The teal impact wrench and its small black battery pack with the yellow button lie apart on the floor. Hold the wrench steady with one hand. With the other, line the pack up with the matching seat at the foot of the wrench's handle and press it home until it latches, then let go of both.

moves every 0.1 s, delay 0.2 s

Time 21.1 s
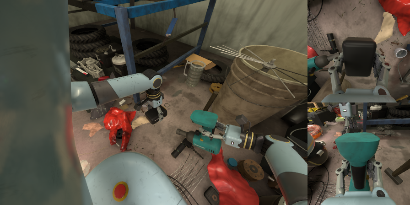C550 R551611308425537554559503581028e554544225 L502621333510599492432513572075e433547291 E552550

L517469491493469501500
L521469490492470500500
L523470489492470500500
L525471488492469501500
L527471487492469502500
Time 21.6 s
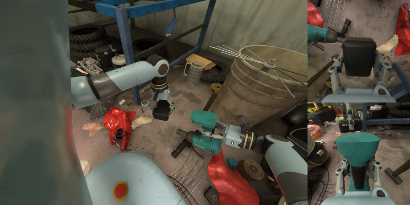C550 R551611308425537554559503581028e554544225 L511605327516598486404519521075e435548291 E552550

L530471487492470502500
L532473487491470502500
L534475486490470502500
L535478486490470502500
L535482487490471503500
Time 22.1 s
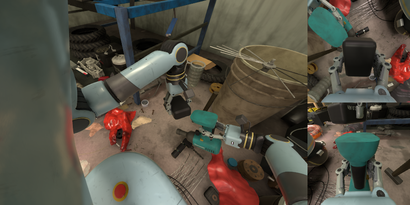C550 R551611308425537554559503581028e554544225 L528592320521596481408513463075e452553285 E552550

L534486487490472503500
L530492488491475503500
L524498491493480502500
L515503494496487501500
L509504496498493501500
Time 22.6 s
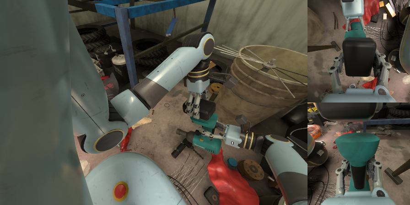C550 R551611308425537554559503580028e554544225 L545587314526594476437498423075e471554277 E552550

L504503497
L502501498
L501500499
hold
hold
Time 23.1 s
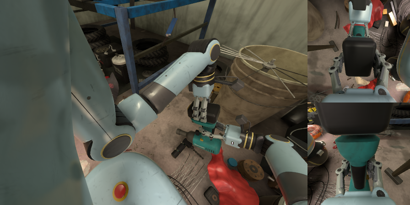C550 R551611308425537554559503580028e554544225 L548590312527593476441496419075e473553275 E552550

L499497500
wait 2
L500499500
L500500499
L501502499
L502503498501499499500
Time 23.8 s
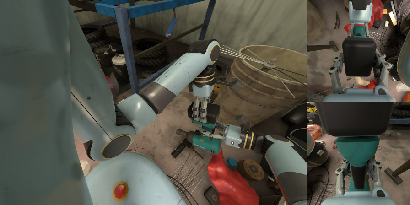C550 R551611308425537554559503580028e554544225 L548590312527593476441496419075e473553275 E552550

L502504498
L502506498
L502508498
L502509498
L502509498
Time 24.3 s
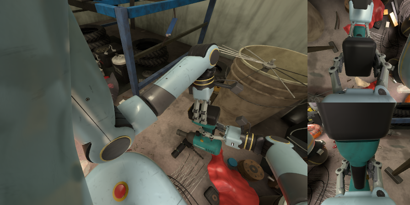C550 R552613307425538554559502580028e555544225 L549592311528593476442496419075e473553274 E552550

L502509498
hold
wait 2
L501504500
L500501500
L498496501
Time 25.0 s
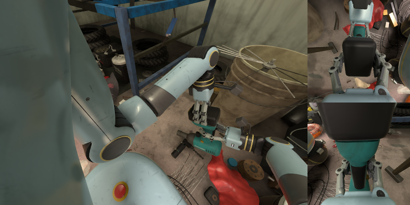C550 R552613307425538554559503580028e556544225 L549593311528593475441496419075e473553274 E552550

L497492502
L497490502
L497491502
L498492501
hold
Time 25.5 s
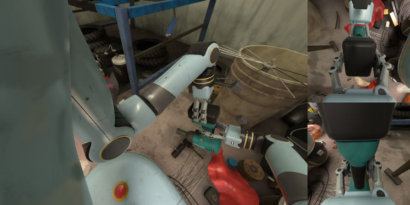C550 R551611308424537554559502581028e554544225 L548590312528593477442497419075e473553274 E552550

hold
hold
R500499500500500500500
hold
hold
hold
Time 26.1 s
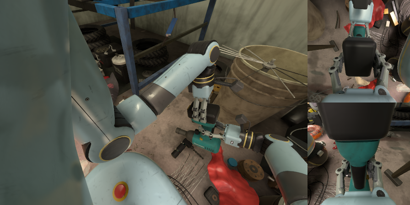C550 R550610309424536554559501581028e554544225 L548590312527594478442497418075e473553274 E552550

R500499500500500500500
hold
hold
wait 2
R501500499499500499540
R503501498498501499540
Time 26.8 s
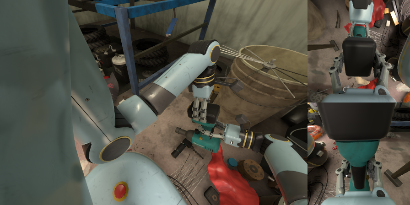C550 R550610309424536555559501581028e554544225 L548590312527594478442498418075e473553274 E552550

R503501497498501499540
R501500498499500500540
R500499499499500500536
hold
hold
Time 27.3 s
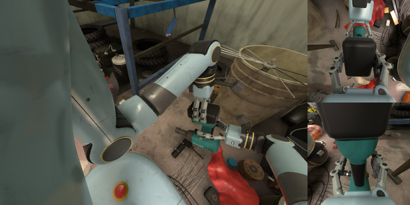C550 R552611308425538554559503580083e554545225 L548590312527594478442497419075e473553274 E552550

hold
hold
R500499500
hold
hold
R502498498
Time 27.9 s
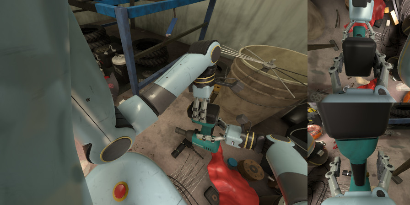C550 R551611308425538554559503580094e554545225 L548590312526594478442497419075e473553274 E552550

R506496496
R511493492500500500505
R517490487
R521489484501500500507 L498493501499502498500
R521488484 L496492502500505498500
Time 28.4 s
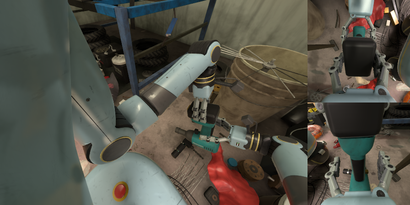C550 R556608305425538554560503580099e554546222 L548590312526594478442497419075e473553274 E552550

R518489486 L493492504502510496500
R513492490 L490491505504515495500
R507495495 L485491506505520494500
R503497498 L482488508507525494500
L480489509508527494500
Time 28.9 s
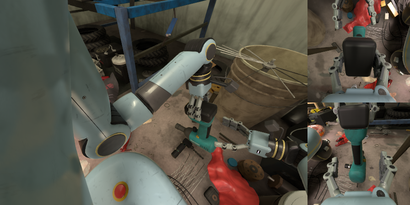C550 R565604298425538555560503580103e557547217 L543589315526594478425505434075e469554277 E552550

L480491509509528495500
L480494508508528496500
L481494509508528496500
L482495508508528495500
L483496508508528496500
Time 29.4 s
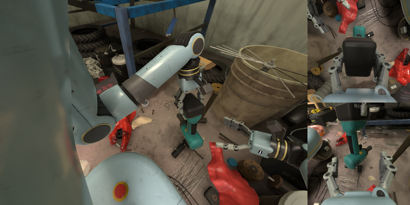C550 R565604298425537554560503580103e557547216 L532587319521596481403519484075e459554284 E552550

L485497508507529497500
L486498509507529497500
L487498509508528496500
L488498509507528496500
L490498509507529497500
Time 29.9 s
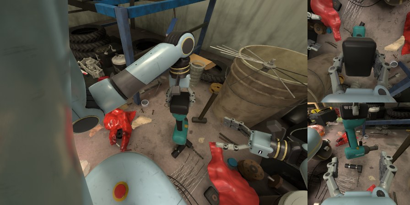C550 R565604298425537554560503580103e557547217 L524589324517598485411521540075e451552289 E552550

L491499510506529498500
L493499511506529498500
L495499512506529498500
L497499513507529498500
L498500514506529499500
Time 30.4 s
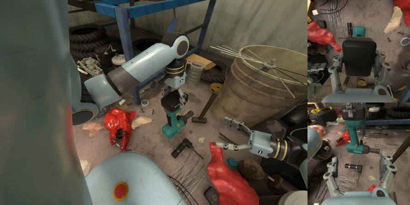C550 R565604298425537554560503580103e557547217 L520592330511599489448515584075e448551293 E552550

L499500514505529499500
L501500515504529499500
L503501517504530499500
L504502518505530499500
L506502519505529500500
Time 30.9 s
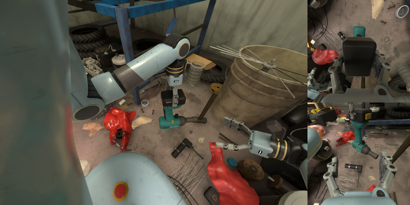C550 R565604298425537554560503580103e557547217 L520596338505600493502506600075e452551297 E552550

L507504519504529500500
L507506518502528500500
L507508516502526500500
L506510513502523501500
L506511510502519501500
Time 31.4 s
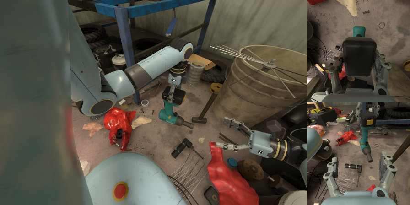C550 R565604298425538554560503580103e557547216 L523603349500600499557501582075e459552301 E552550

L503510506501513500500
L502508503500507499500
L501506500499503499500
L500502500
L500500500
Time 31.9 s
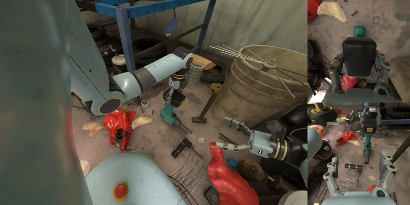C550 R565604298425538554560503580103e557547216 L525611351500600500571500571075e463552301 E552550

L500501500
L500502499
L500501500
L500498500500500500500
L500498500
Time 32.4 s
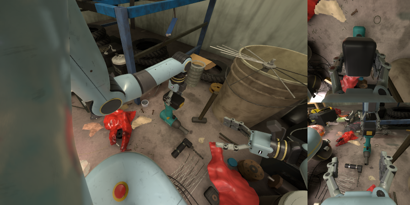C550 R565604298425537554560502580103e557547216 L525615352499600500571501571075e464552300 E552550

L499498500
hold
hold
L500494500
hold
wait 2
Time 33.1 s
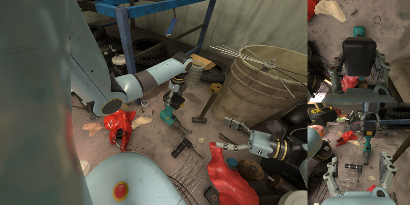C550 R565604298425537554560503580103e557548217 L525615351499600501571500571075e464552300 E552550

L500494500
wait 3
L500499500500500500526
L500501500
L499504500
R500500500
hold
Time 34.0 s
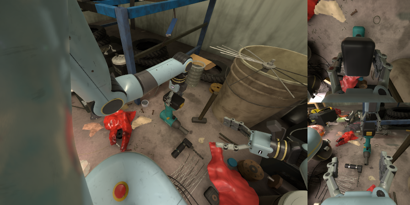C550 R565604298425537554560502580103e557547217 L525615352499600501571500571094e464552300 E552550

hold
hold
hold
hold
L499500500
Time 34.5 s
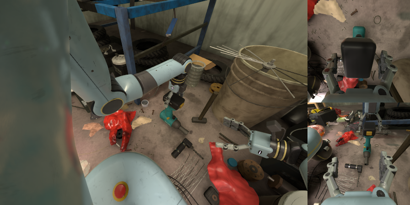C550 R565604298425537554560502580103e557547217 L525616352499600500571500571104e464552300 E552550

L499499500
L500496500
L500490500
L500482500
L500476499
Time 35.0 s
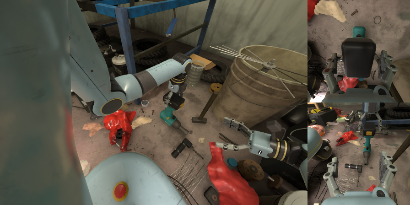C550 R565604298425537554560502580103e557547217 L525614352499600500571500571104e464552301 E552550

L501470499
L500467500
L500468501
L500474500
L500482500
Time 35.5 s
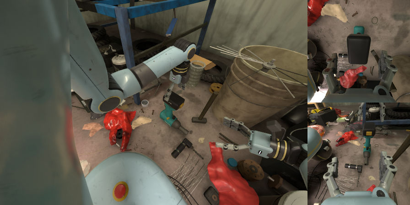C550 R565604298425537554560502580103e557547217 L525599352499600501571500571104e462551303 E552550

L500489500
L500494500
hold
hold
hold
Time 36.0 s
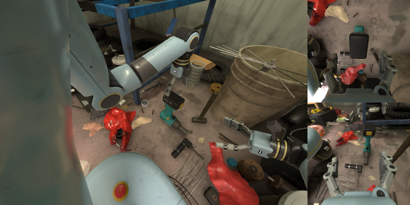C550 R565604298425537554560502580103e557547217 L525593351499600500571500571104e462551305 E552550

hold
hold
hold
hold
hold
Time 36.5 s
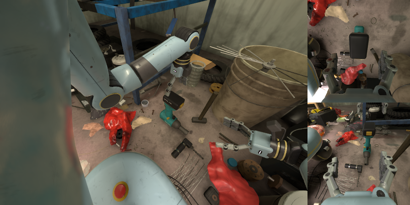C550 R565604298425537554560502580103e557547217 L525593352499600500571500571104e462551305 E552550

hold
hold
hold
hold
hold
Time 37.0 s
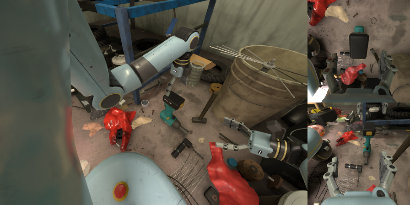C550 R565604298425537554560502580103e557547217 L525593352499600500571500571104e462551305 E552550

done
